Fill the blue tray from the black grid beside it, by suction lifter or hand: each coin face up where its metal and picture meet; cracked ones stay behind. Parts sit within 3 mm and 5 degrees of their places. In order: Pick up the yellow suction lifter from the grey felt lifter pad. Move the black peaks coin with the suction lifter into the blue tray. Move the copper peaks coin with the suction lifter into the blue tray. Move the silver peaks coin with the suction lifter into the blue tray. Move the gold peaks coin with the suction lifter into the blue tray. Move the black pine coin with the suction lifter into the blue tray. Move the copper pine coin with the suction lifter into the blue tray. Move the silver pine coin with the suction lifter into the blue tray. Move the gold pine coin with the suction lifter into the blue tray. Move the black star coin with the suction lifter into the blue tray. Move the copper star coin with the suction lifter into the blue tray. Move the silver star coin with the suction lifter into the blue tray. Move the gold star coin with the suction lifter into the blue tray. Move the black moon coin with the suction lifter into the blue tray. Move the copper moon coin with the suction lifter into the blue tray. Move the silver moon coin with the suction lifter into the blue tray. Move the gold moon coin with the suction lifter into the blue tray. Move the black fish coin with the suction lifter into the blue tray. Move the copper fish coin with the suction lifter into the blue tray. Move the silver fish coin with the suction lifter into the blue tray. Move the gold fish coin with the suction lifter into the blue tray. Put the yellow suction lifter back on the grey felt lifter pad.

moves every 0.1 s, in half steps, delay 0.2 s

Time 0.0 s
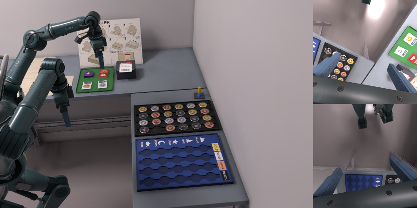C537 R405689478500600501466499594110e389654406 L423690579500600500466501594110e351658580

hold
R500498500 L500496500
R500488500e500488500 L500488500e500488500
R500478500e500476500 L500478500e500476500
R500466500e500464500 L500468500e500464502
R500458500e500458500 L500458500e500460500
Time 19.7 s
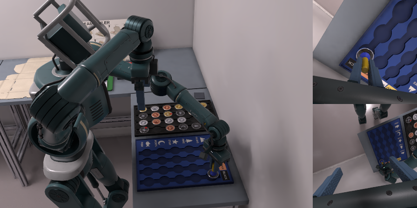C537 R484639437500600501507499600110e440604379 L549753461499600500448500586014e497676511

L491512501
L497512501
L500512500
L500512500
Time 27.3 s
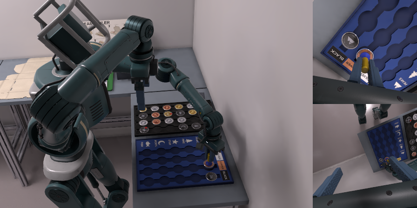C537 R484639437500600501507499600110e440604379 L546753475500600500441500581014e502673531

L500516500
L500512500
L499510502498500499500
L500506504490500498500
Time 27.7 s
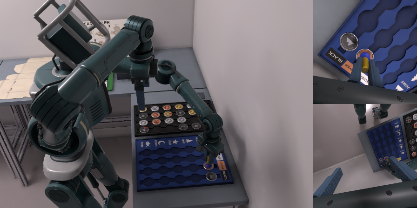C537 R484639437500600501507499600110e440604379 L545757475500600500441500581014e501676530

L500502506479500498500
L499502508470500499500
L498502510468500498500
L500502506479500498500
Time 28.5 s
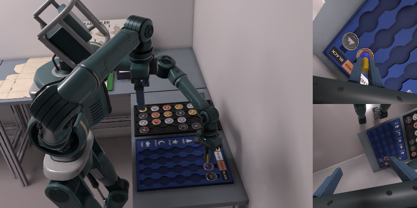C537 R484639437500600501507499600110e440604379 L545757476502597478441519579014e501677544

L491484518503506499500
L481486538504514500500
L469490559504520500500
L461492577507522498500e486474574
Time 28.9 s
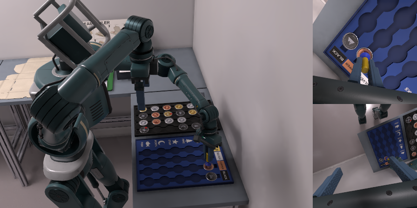C537 R484639437500600501507499600110e440604379 L543754480501598479445518582014e501675549

L453494587507522498500e483472577
L449494592507522498500
L449496594509520499500
L451496595509520499500
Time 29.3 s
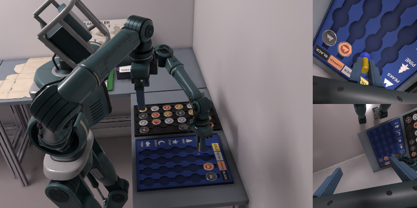C537 R484639437500600501507499600110e440604379 L535753495500599483457516589014e497669566

L451498595508522501500
L451500595506522500500
L451500595507522498500
L451500595509522499500
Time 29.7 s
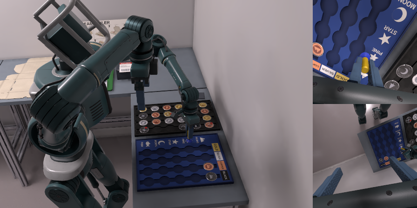C537 R484639437500600501507499600110e440604379 L525752515499599488472511595014e488666583

L451502593509522499500e445486560
L451504593507522498500
L454504591507522498500
L457504584509520499500
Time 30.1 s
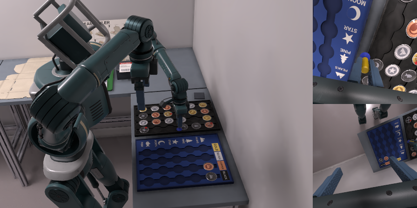C537 R484639437500600501507499600110e440604379 L514752535499600494488506599014e475664597

L465506568509518499500
L475506548507516498500
L486506525504510500500
L496502509
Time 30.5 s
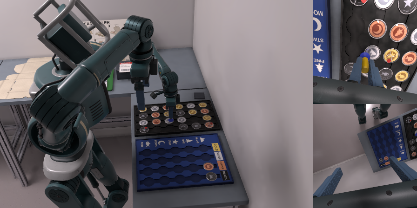C537 R484639437500600501507499600110e440604379 L505753552500600499504501600014e463664605

hold
hold
L503510499
L503520499
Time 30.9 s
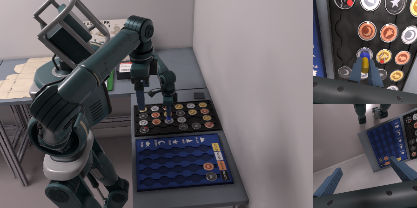C537 R484639437500600501507499600110e440604379 L504754553500600500506500600014e462664605

L503522499
L500514500
L500506500
hold
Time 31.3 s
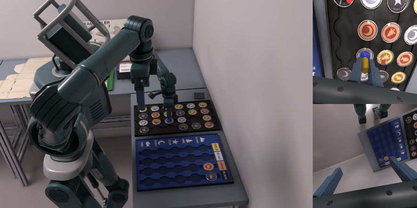C537 R484639437500600501507499600110e440604379 L505757553500600500506500600014e464665604

hold
L500500500
L500498500
L500496500
L500494500
L500488500
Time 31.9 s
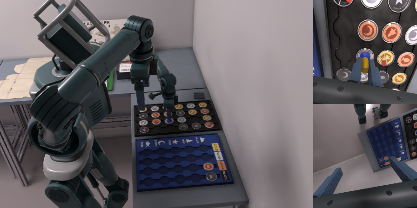C537 R484639437500600501507499600110e440604379 L505757553500600500506500600014e464665604

L501482498
L509482482500492500500
L520486465500484500500
L535488443500480500500e559492463
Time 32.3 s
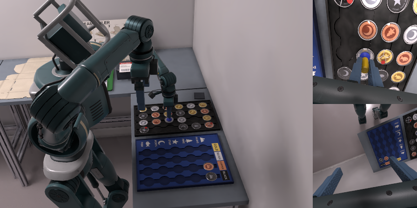C537 R484639437500600501507499600110e440604379 L505755553500600500505500600014e464665604

L546490426500476500500e573492449
L552490415498476499500e576496437
L554492411498476499500
L554494410498476499500
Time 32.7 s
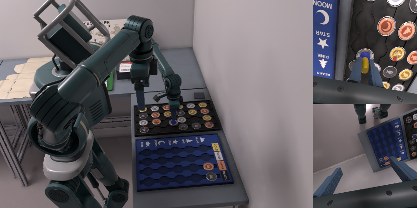C537 R484639437500600501507499600110e440604379 L513752540500600500489499599014e478663594

L554496410500474500500
L555498408500474500500
L554498410498476499500
L554500410498476499500
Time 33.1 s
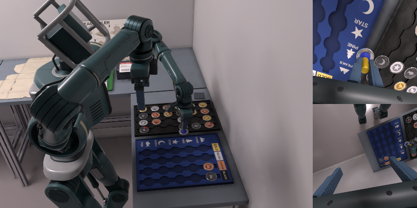C537 R484639437500600501507499600110e440604379 L525751521499600500471500596014e491665577

L554500410499476497500
L551502413501476498500
L548504420501476498500
L540506436500478500500
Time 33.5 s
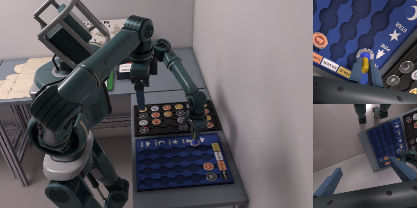C537 R484639437500600501507499600110e440604379 L538751499500600500452500588014e499669558

L529508453498480499500
L516506476
hold
hold
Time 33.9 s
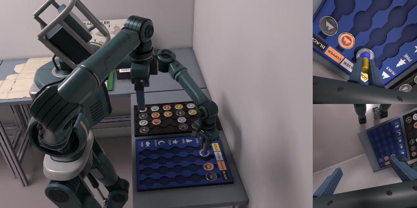C537 R484639437500600501507499600110e440604379 L544753489500600500441500581014e502672545

hold
hold
hold
L502508501
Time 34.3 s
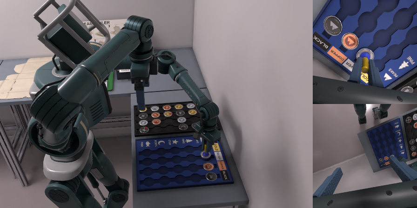C537 R484639437500600501507499600110e440604379 L544753488500600499441500581014e502672546

L504516501
L502520501
L502516501
L500512500
L500510500
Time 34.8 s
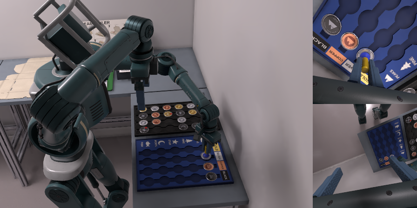C537 R484639437500600501507499600110e440604379 L545756489500600500441500581014e501674545

L499506502490498498500
L500500506477498498500
L498500510468500498500
L499500508468502498500
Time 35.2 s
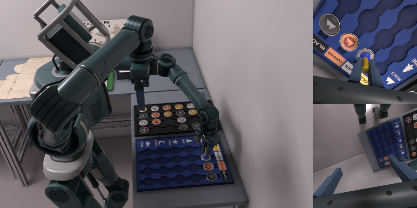C537 R484639437500600501507499600110e440604379 L544757489501600492440507580014e501675549

L500502506481500499500e491504535
L499502502494500500500
hold
hold
